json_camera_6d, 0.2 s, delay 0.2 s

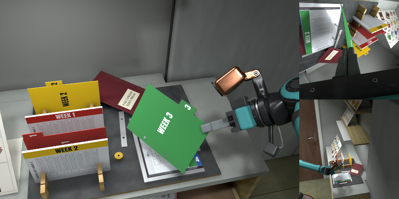R 141 69 719, -80 30 52, -53 6 -84, 0. Base. Camera 1572, 5 -70 -71
{"arm": {"position": [0.141, 0.069, 0.719], "rotation": [0.285, 0.951, -0.116, -0.532, 0.057, -0.845], "gripper": 0.000}, "base": [0.000, 0.000, 0.000]}

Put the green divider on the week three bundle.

{"arm": {"position": [0.149, 0.091, 0.761], "rotation": [-0.197, 0.892, -0.406, -0.369, -0.452, -0.812], "gripper": 0.000}, "base": [0.000, 0.000, 0.000]}
